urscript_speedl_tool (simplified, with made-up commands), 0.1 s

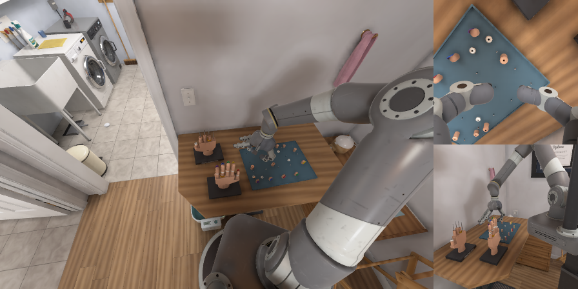R 214 715 452, -3 100 1, -79 -3 62, 28, tips 0 -27 158, 30 122 159, 0 24 160, -30 122 159. Base. Head 20 54. Camera 879, 0 81 59, 100 0 0

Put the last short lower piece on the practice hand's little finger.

speedl(in_tool([0.003, -0.004, 0.231, 0.00, 0.00, 0.00]), a=5)
rq_move(209)
set_thumb([0.000, 0.000, 0.000])
set_index([0.000, 0.000, 0.000])
set_middle([0.000, 0.000, 0.000])
set_ring([0.000, 0.000, 0.000])
set_base([0.000, 0.000, 0.00])
set_head([0.00, 0.00])
